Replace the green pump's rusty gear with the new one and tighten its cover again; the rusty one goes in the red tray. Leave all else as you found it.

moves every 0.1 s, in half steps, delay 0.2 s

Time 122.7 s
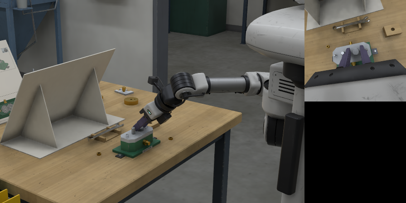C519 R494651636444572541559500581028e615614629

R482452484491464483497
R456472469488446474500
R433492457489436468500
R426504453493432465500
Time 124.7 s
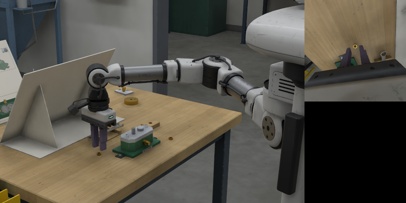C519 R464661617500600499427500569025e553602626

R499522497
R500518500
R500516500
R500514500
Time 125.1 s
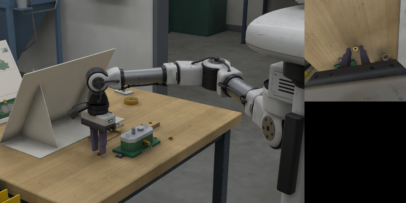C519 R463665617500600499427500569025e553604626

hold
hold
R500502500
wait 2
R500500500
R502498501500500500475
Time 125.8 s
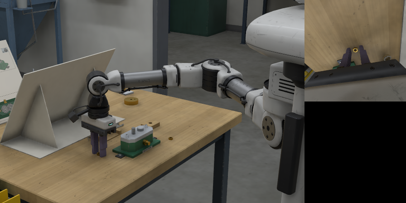C519 R463667617500600500428500569025e553605626

hold
hold
hold
hold
hold
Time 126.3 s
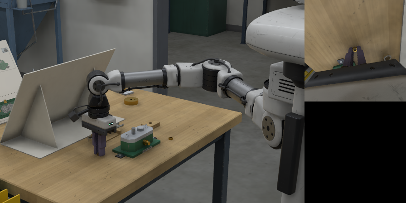C519 R464667617500600500428500569012e553605626

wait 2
R500470500500474500500
R500440500502444501500
R500422500502418501500
R500422500501406498500
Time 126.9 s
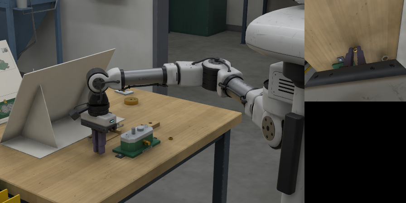C519 R463663617500600499419500559012e553604626

R509430501501400498500
R521442503500398500500
R543462510500396500500
R562480514500396500500
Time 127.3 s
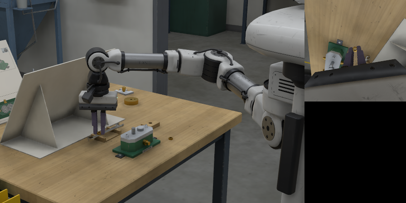C519 R465648617500600500400500495012e553597625

R574494517502398501500
R575500515500400500500
R561510511501410498500
R543520507501426498500
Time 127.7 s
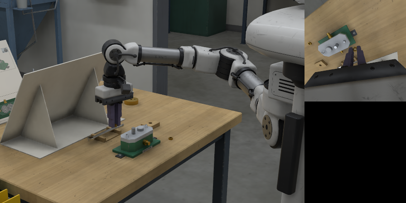C519 R478644620499600500430500429012e565597629

R521524503501454498500
R506522501
R500514500
R500506500500500500500
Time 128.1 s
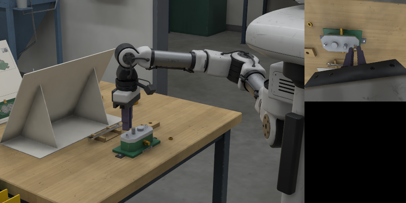C519 R485647621500600500468500405012e574600632

R500500500
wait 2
R497504501
R497510501
R497512501
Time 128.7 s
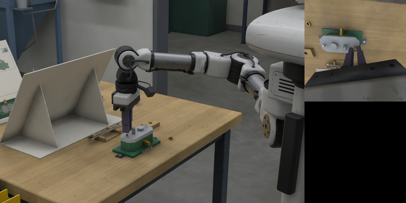C519 R485649621500600500468500405012e574601632

R500512500
R500510500
R500510500
hold
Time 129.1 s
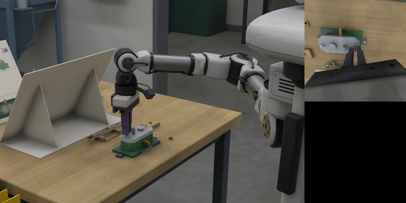C519 R485651621500600500468500405012e574602632

hold
hold
R500500500500544500500
R500500500500588500500
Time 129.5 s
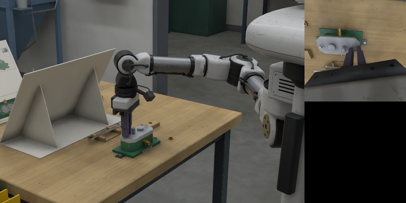C519 R485652621500600500468500405012e574603632

R501500498499608502500
R501500498497610501500
R501500498497610501500e500498500
R499500497498610499500
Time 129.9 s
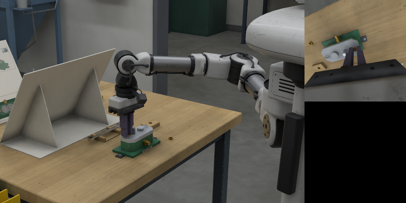C519 R485652621500600500426500433012e574601632

R499500497498612499500
R499500497499612502500
R499500497499610502500
R497500498499610502500
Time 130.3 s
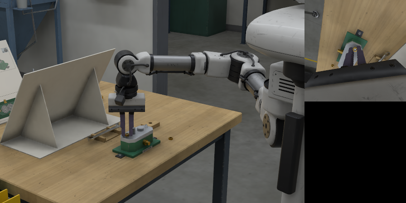C519 R485652621500600500400500507012e574600632

R497500498499610502500
R497500498499610502500
R497500498499610502500
R496500500499610502500
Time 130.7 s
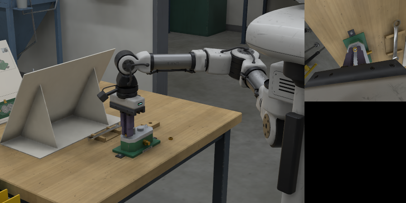C519 R486652621501600500435500576012e575596631

R496500500499610502500
R496500500499612502500
R496500500499612502500
R495500501499610502500e498486496
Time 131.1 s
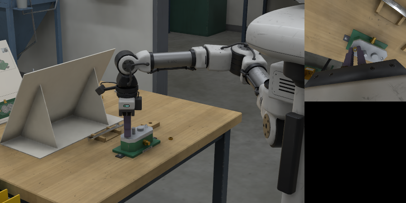C519 R486652621501600500509500600012e575593630

R495500501499610502500
R495500501500610500500
R496500502500610500500
R496500502499612502500
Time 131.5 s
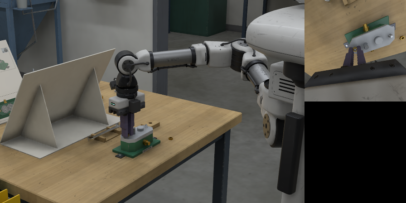C519 R486652621500600500578500562012e575589629

R496502502500612500500
R496502502500610500500e500480493
R498502503500610500500e502504501
R499500502500604500500e501508503
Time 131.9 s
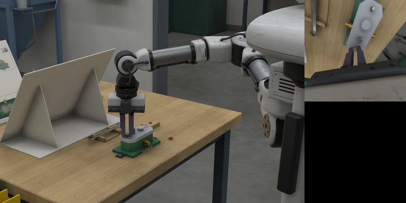C519 R485652621500600500599500487012e574584628

R499500502500568500500
hold
hold
hold
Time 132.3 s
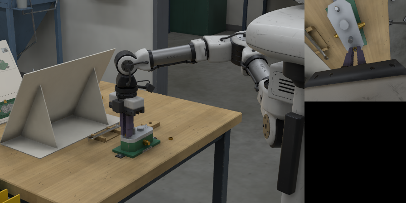C519 R485652621500600500569500428012e574584628

R499500502500500500510
R499500502500500500507
hold
hold
R501500498500476500500
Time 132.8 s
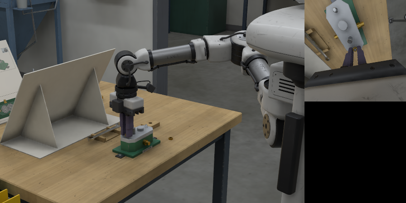C519 R485652621500600500568500426020e574584628

R501500498500434500500
R501500498500402500500
R500500500500390500500
R500500500502388501500
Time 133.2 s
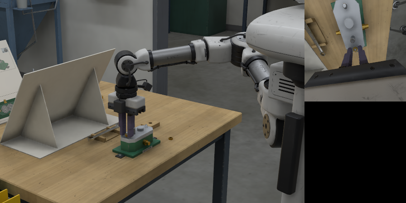C519 R485652621500600500587500450019e574585628

R500500500502388501500
R500502500500390500500
R500500500500390500500
R500500500500388500500
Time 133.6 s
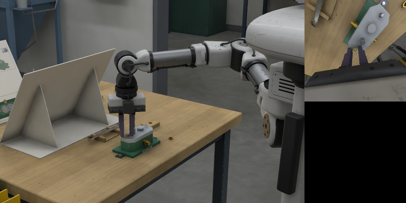C519 R485652621500600500596500528019e575589630

R500500500502388501500
R500500500502390501500
R500500500500390500500
R500500500500388500500
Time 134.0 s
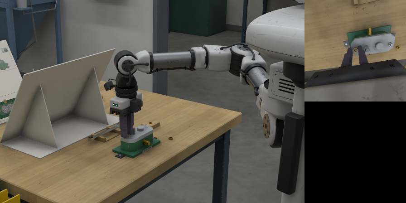C519 R485652621500600500546500589019e575593630

R500500500500388500500
R500500500502388501500
R500500500502390501500
R500500500500390500500
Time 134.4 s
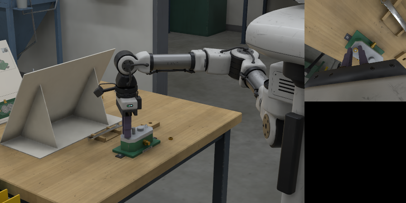C519 R485652621500600500468500595019e574597631

R500500500500390500500
R500500500500388500500
R500500500500388500500e501520503
R500500500500388500500
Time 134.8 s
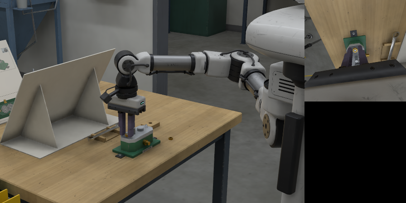C519 R485652621500600500410500543019e574599632

R500500500502390501500
R500500500502390501500
R500500500500388500500
R499500502500388500500
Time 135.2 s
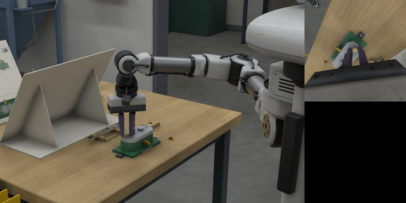C519 R485652621500600500407500464019e574603632

R500500500502390501500
R500500500502414501500
R500498500501456498500
hold
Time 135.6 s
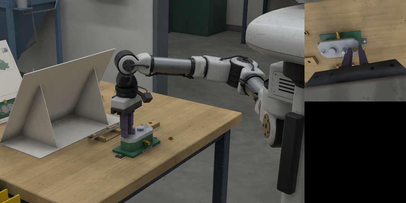C519 R485652621500600500460500408019e574604632

R500500500500498500500
R500500500500500500481
R500500500
hold
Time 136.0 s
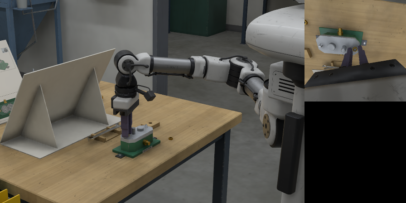C519 R485652621500600500471500404019e574604632

hold
hold
hold
R501500498500524500500
R501500498499566502500
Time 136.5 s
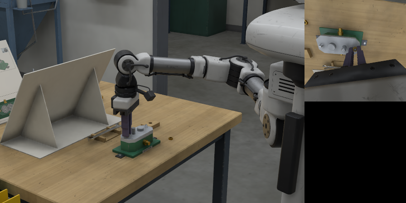C519 R485652621500600500470500405012e574604632

R501500498499598502500
R499500497498610499500
R499502497498612499500e500500500
R499502497497612501500
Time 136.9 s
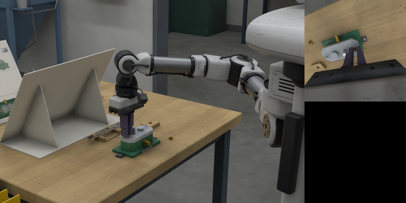C519 R485652621500600500428500431012e574603632

R499502497497612501500
R499500497500612500500
R499500497500612500500
R498502496499612502500
